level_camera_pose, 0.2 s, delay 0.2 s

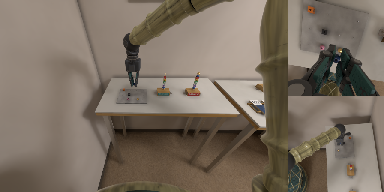R -62 358 593, 0 100 0, 100 0 -10, 13. Camera 497, 0 62 78, 100 0 0
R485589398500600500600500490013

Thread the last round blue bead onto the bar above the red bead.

R505578405500600500600500494009
